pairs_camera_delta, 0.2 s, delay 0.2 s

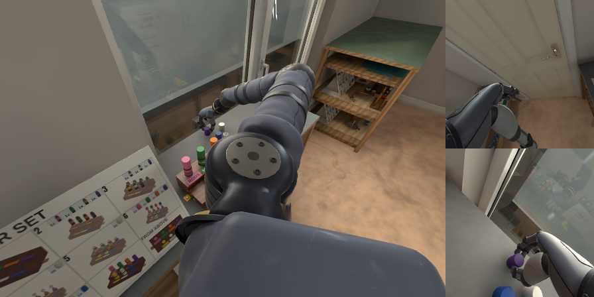R -73 -93 911, 0 69 72, -83 -40 38, 23, tips 15 28 124, 24 66 125, 6 65 125, -10 40 66, -22 39 59. L -452 322 -105, 0 69 72, 97 16 -16, 96, tips 15 12 123, 21 -106 124, 4 -106 125, -13 -107 122, -28 -104 102. Base. Head -77 46. Camera 623, 0 -69 -72

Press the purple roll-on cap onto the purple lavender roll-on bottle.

R: position x=+1 y=-11 z=-13 rotation rx=-0.2 ry=-0.5 rz=-0.6 grip=-16 thumb thumb_x=+2 thumb_y=+26 thumb_z=-9 index index_x=-2 index_y=-14 index_z=-4 middle middle_x=+0 middle_y=-13 middle_z=-5 ring ring_x=+0 ring_y=+0 ring_z=-5 little little_x=+1 little_y=+0 little_z=-4 | L: position x=+0 y=+0 z=+0 | head pan=+0.1 tilt=+0.0
